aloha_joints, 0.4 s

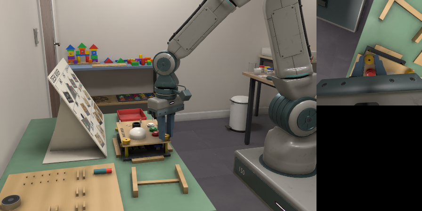R joints 5 11 -20 127 5 43 -146, 399 -148 76, 0 0 -100, 89 45 0, 23. Torso joints 434. Base. Camera 640 666 423, -25 -93 -29, -97 26 0
[0.090, 0.193, -0.352, 2.218, 0.096, 0.745, -2.543, 0.21, 0.434, 0.000, 0.000, 0.000]

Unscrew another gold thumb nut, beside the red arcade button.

[-0.002, 0.200, -0.454, 2.219, 0.128, 0.746, -1.804, 0.35, 0.434, 0.000, 0.000, 0.000]
